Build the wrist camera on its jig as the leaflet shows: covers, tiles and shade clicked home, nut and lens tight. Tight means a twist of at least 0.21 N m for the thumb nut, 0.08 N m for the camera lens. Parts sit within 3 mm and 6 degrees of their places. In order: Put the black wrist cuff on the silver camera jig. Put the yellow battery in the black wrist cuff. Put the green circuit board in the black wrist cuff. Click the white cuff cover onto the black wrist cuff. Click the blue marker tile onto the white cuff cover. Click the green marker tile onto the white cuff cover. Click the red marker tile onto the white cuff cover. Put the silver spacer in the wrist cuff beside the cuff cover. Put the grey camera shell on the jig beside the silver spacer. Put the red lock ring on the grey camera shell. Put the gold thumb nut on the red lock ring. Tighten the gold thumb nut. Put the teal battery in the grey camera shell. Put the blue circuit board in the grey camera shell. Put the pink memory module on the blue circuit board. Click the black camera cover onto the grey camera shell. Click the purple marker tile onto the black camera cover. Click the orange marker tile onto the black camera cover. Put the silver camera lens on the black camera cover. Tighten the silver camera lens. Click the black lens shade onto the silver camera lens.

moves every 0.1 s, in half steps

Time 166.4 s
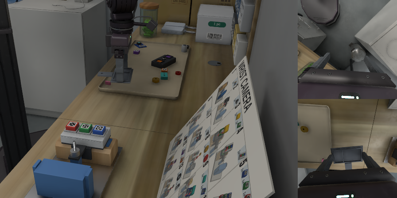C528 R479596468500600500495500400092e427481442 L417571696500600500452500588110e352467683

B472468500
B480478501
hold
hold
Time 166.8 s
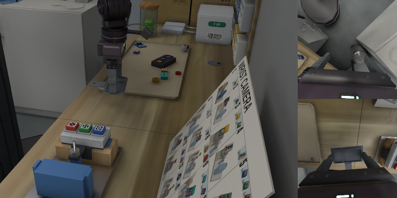C528 R476596456500600501495501400092e424481429 L414570684500600500452500588110e350467670

hold
R501498503
hold
hold
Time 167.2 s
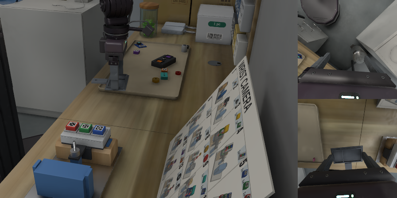C528 R477596459500600500495500400092e425481430 L415571686500600500452500588110e350467671

hold
hold
hold
hold
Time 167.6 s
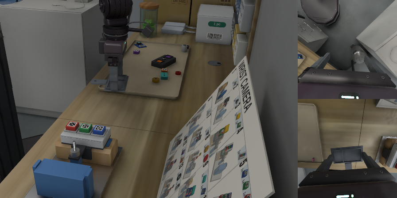C528 R477596458500600500495500400092e424481429 L415571686500600500452500588110e350467671

R491496474500504500500
R483496447500510500500
R480494435500522500500
R480494435500532500500
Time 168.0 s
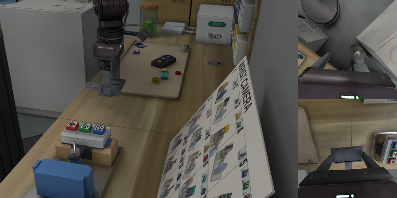C528 R474595449500600500487500401092e419479430 L414570686500600500452500588110e350467671

R483494440500536500500
R484494445500538500500e468500500
R483496447500538500500
R483496447500538500500
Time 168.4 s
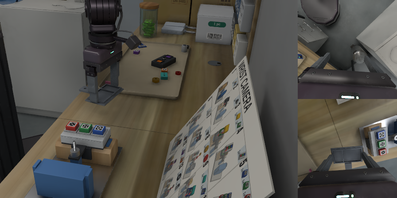C528 R470594435500600500456500410092e413478430 L415571686500600500452500588110e350467671

R484494445500538500500
R484494445500536500500
R483496447500536500500
R483496447498538499500
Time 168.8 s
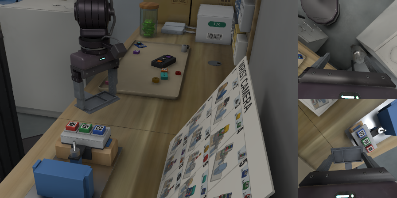C528 R467593423500600501432500426092e409478430 L415571686500600500452500588110e350467671

R484496445498538499500e486510500
R484494445500536500500e488512499
R484494445500536500500
R483496447500538500500
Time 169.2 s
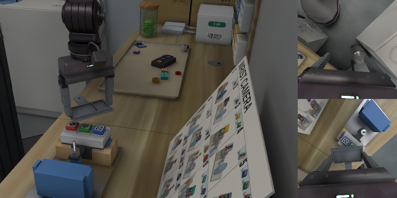C528 R464592413500600500416500445092e406479430 L415571686500600500452500588110e350467671

R485496448500538500500
R484496445499538502500
R486496446500538500500
R486496446500536500500
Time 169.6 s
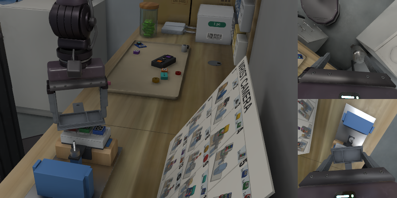C528 R461592400500600501403500475092e407481430 L415571686500600500452500588110e350467671

R486496446500536500500e505518496
R486498446500536500500
R487498445498538499500
R487498442497536501500
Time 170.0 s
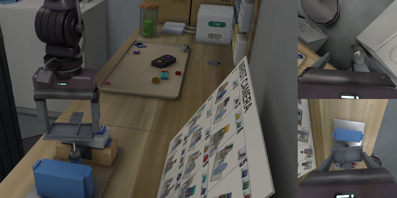C528 R459592387500600500400500504092e408485429 L415570686500600500452500588110e350467671

R488504436500532500500
R489512432500526500500
R492518448500514500500
R494520469
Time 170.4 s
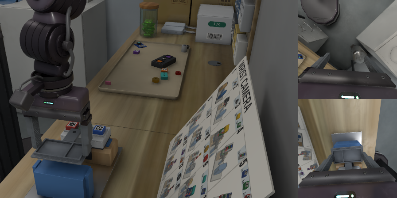C528 R457595375500600501402500519092e417489428 L415570686500600500452500588110e350467671

R496512485
R495502497498500499500
hold
hold
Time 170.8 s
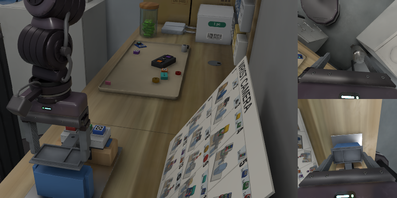C528 R457596374500600500402500519092e418491428 L415571686500600500452500588110e350467671

hold
R500498500
R499500502
R498502503
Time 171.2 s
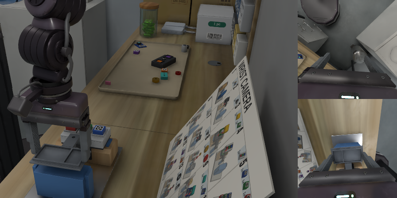C528 R457596374500600500402500519092e418491428 L415570686500600500452500588110e350467671

R498504503
R498504503
R499504502
R497504501
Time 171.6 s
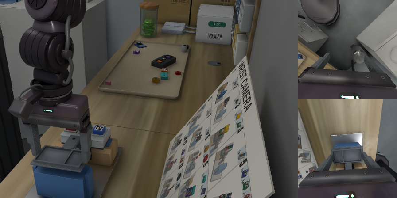C528 R457598374500600500402500519092e418491428 L415570686500600500452500588110e350467671

R497504501
R499504502
hold
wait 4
R496498502
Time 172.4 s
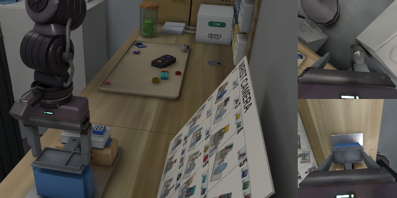C528 R457599375500600500402500519092e419492428 L415570686500600500452500588110e350467671

hold
hold
hold
R497504501
R497510501
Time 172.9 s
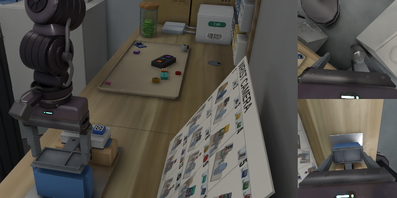C528 R457599375500600500402500519092e418492428 L415570686500600500452500588110e350467671

R497512501
R498512499
R497512501
R499510502500500500500
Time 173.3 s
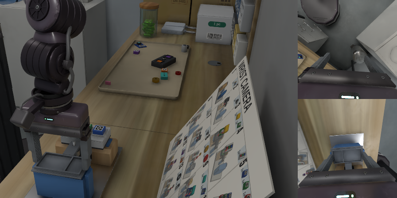C528 R457602375500600500402500519092e420494428 L415570686500600500452500588110e350467671

R497508501
R497506501
hold
R497500501
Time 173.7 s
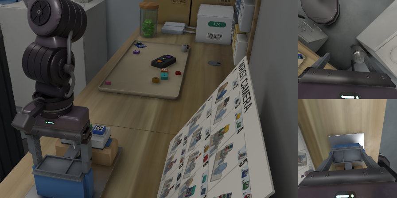C528 R457604375500600500402500519092e420495428 L415571686500600500452500588110e350467671

hold
hold
R497500501500500500514
R497500501500500500508
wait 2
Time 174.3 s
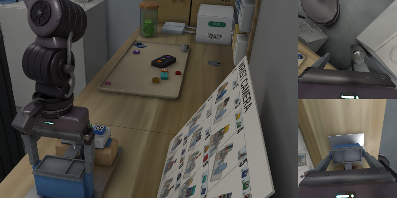C528 R456604375500600500402500519100e420495428 L415570686500600500452500588110e350467671

R500490500
R499476502
R500466510501500498460
R505460521501500498460
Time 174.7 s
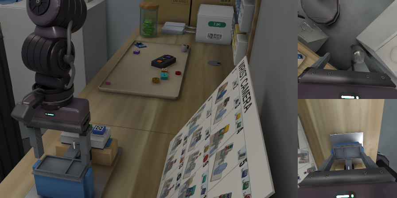C528 R457600375500600500402500519086e418492428 L415570686500600500452500588110e350467671

R516462543500502500460e466478500
R530474569500504500463e460488501
R539486588500508500500
R540494596500514500500
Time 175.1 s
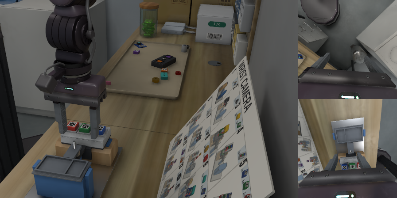C528 R464594392500600500403500524060e411489429 L415570686500600500452500588110e350467671

R542500597500520500500
R540502596502524501500
R540504596503526499500
R542506597501526498500e508524498
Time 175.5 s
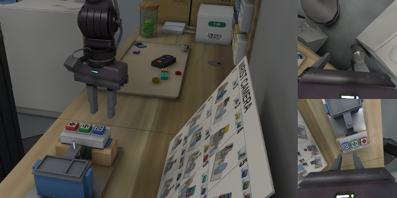C528 R474595413500600500409500541035e410491429 L415571686500600500452500588110e350467671

R540508596500526500500e518526498
R540508596502526501500e534522497
R542508597502526501500e540518499
R542508597500526500500e549518500
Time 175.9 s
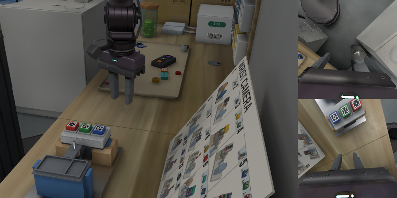C528 R483597435500600500419500558035e416496428 L415570686500600500452500588110e350467671

R540510596500526500500e555514502
R540510596501526498500e564514506
R540510596501526498500e574508510
R542510597500526500500e579506513
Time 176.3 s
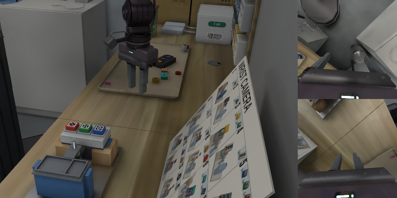C528 R493600456500600500432500573035e429498429 L415571686500600500452500588110e350467671

R540512596502528501500
R542510595500528500500
R540510593500526500500
R540510596501526498500
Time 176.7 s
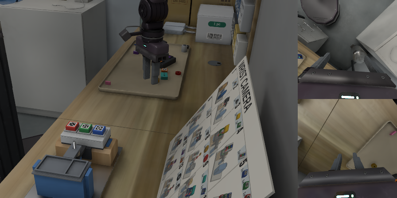C528 R502602477500600500448500585035e449497435 L415571686500600500452500588110e350467671

R540512596501526498500
R539512598502526501500
R540510596502526501500
R542510597501526498500
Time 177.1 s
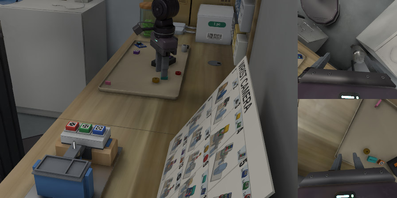C528 R511605498500600500466500594035e469495449 L415571686500600500452500588110e349467671

R540512596501526498500
R539512595500526500500
R540510593500526500500
R540510596501522498500
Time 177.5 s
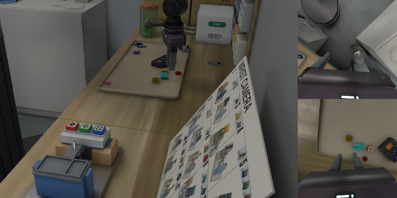C528 R521608520500600500485500599035e483497467 L415571686500600500452500588110e349467671

R539510591501516498500
R535510583500510500500
R529508567500506500500
R520504548501504498500
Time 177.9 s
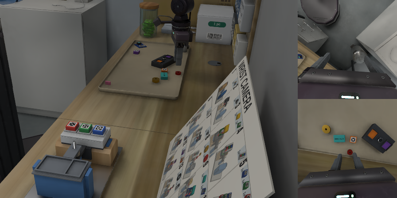C528 R528611537499600500493500600035e490501485 L415571686500600500452500588110e349467671

R512502525
R504498508
R500498500
hold
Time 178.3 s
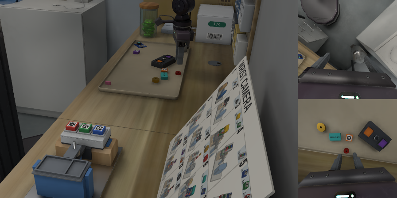C528 R529611539500600500493500600035e490502488 L414571686500600500452500588110e349467671

hold
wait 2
R499500494
hold
hold
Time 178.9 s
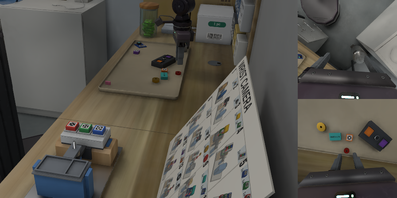C528 R529611539500600500493500600035e490502488 L415571686500600500452500588110e349467671

hold
R499516497
R499534494
R497544493e503520524
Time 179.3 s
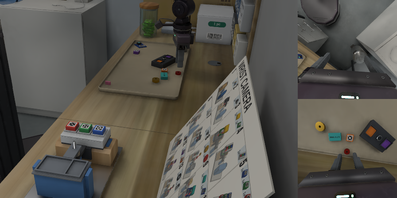C528 R529615538500600500493500600035e490505489 L415571686500600500452500588110e349467671

R499540497
R499530497
R498520499
R498510499
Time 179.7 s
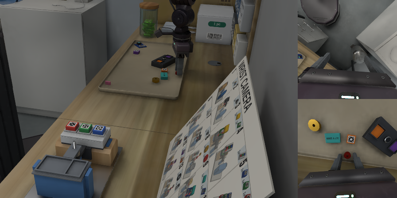C528 R530622538500600500493500600035e490508492 L415571686500600500452500588110e349467671

hold
hold
R498498499500500500482
hold
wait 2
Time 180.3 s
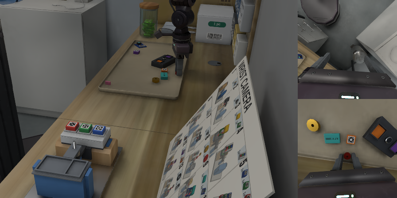C528 R529622538500600500493500600023e490508492 L415571686500600500452500588110e349467671

hold
hold
hold
R498498496500500500491
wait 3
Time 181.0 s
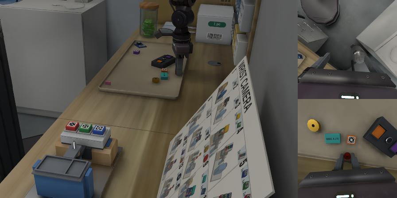C528 R529622538500600500493500600022e490508492 L415571686500600500452500588110e349467671

R496474492
R491450482
R481442457502498501500
R466448433502496501500
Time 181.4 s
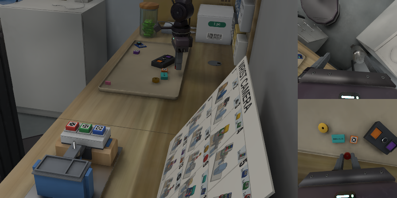C528 R527614534500600500492500600022e489503484 L415571686500600500452500588110e349467671

R459460415500492500500
R456474406500488500500e467472418
R454484402499482502500e458478420
R454486405500478500500e449486419
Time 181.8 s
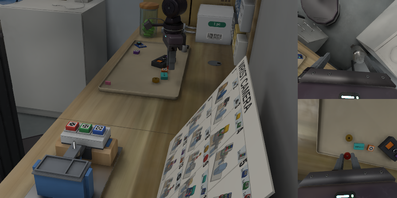C528 R518607514500600500483500599022e481497464 L415571686500600500452500588110e349467671

R452486404500478500500
R454484405500478500500
R454484402499478502500
R454484402499478502500
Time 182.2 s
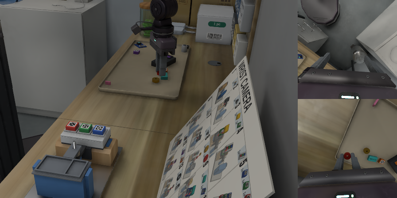C528 R508604493500600500466500594022e466496446 L415571686500600500452500588110e349467671

R452484404500476500500
R452486404500476500500
R452486404500478500500
R452486404500478500500
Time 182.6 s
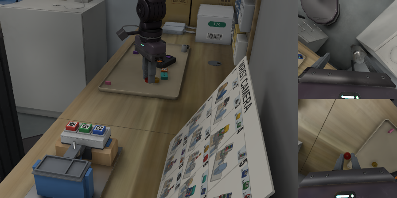C528 R498601472500600501450499587022e445497433 L415571686500600500452500588110e349467671

R452486404498476499500e409506473
R452486404498476499500e418504482
R454486405500476500500e428498489
R454486402499476502500e432490492
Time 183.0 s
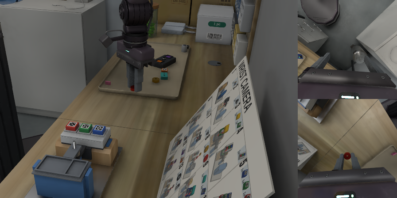C528 R488598450500600501436499577022e425497429 L414571686500600500452500588110e350467671

R452486404500478500500e439490497
R454488405498478499500e445488498
R454488405498476499500
R452488404500476500500
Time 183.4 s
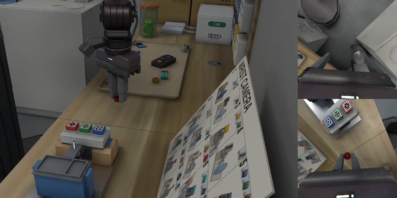C528 R478596429500600500423500564022e412494428 L414571686500600500452500588110e350467671

R452488404500478500500
R452492404498478499500e478486504
R452494404498480499500
R452496404500482500500
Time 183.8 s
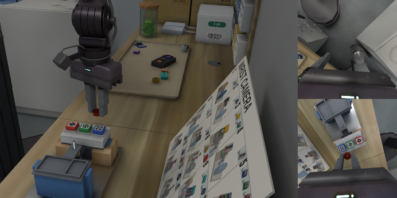C528 R468594408500600500414500551022e407490429 L415571686500600500452500588110e350467671

R457500412500488500500
R463506423498494499500
R473512445
R481516467
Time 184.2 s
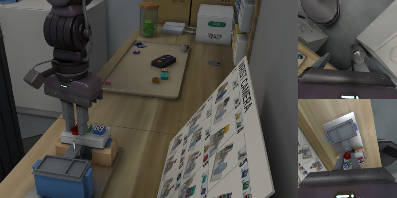C528 R461595391500600501411500545022e408488429 L415570686500600500452500588110e350467671

R492510487
R497502498
hold
hold
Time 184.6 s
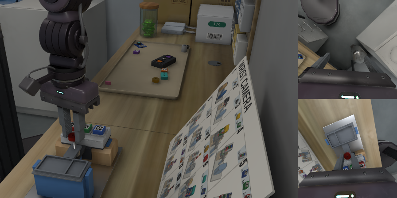C528 R460597390500600500411500545022e409489429 L415571686500600500452500588110e350467671

R497498501500498500500
hold
R499502502
R499506502
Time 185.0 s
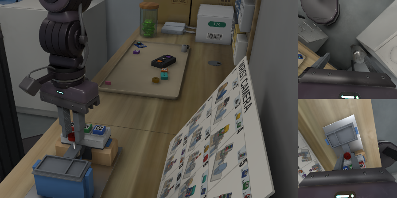C528 R460597390500600500410500545022e409489429 L415570686500600500452500588110e350467671

R498506503
R497506501
R497504501
R497504501
